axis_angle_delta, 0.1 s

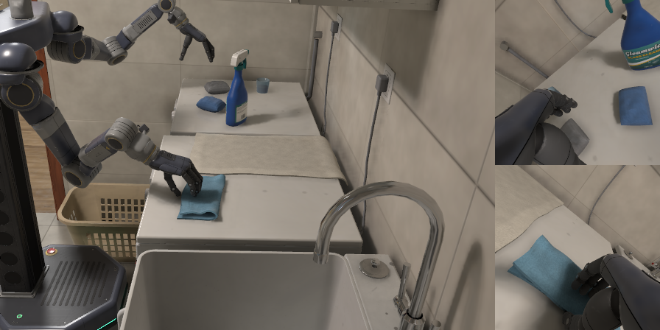R 529 -311 24, 27 -1 -96, 96 -5 27, 34, tips 15 22 125, 21 71 126, 4 71 125, -13 72 121, -27 74 110. L 516 446 178, 0 0 -100, -100 0 0, 96, tips 15 12 123, 21 -106 124, 4 -106 125, -13 -107 122, -28 -104 102. Camera 620 -1495 744, 6 88 -47, 100 -4 5

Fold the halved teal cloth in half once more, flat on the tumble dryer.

right position: 0.1 0.0 -0.1; rotation: 0.04 1.00 -0.02 1.8; thumb: 0.0 0.0 0.0; index: 0.0 0.0 0.0; middle: 0.0 0.1 0.0; ring: 0.0 0.0 0.0; little: 0.0 0.0 0.0
left position: 0.0 0.0 0.0; rotation: 0.60 -0.80 -0.02 0.1
